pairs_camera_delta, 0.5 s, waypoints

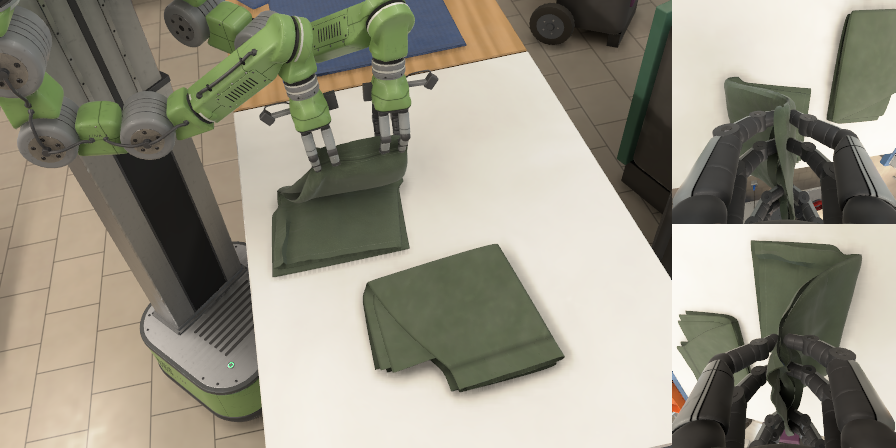R -21 -122 1279, 25 76 60, -15 -58 80, 2, tips 18 -11 144, 18 7 142, -18 8 143, -18 -10 144. L 107 -152 1285, 8 80 60, 15 58 -80, 1, tips 18 10 144, 18 -7 143, -18 -7 143, -18 9 143. Base. Camera 1064, -13 -65 -75

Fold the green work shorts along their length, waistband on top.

R: position x=+11 y=+56 z=-1 rotation rx=+6.9 ry=-1.6 rz=+0.3 grip=-2 thumb thumb_x=+0 thumb_y=+23 thumb_z=-14 index index_x=+0 index_y=-31 index_z=-20 middle middle_x=+0 middle_y=-32 middle_z=-21 ring ring_x=+0 ring_y=+34 ring_z=-21 | L: position x=+12 y=+56 z=-2 rotation rx=+6.7 ry=-1.3 rz=+0.1 grip=-1 thumb thumb_x=+0 thumb_y=-24 thumb_z=-14 index index_x=+0 index_y=+31 index_z=-20 middle middle_x=+0 middle_y=+31 middle_z=-20 ring ring_x=+0 ring_y=-32 ring_z=-21 | base forward=+0 left=+0 turn_left=+0.0
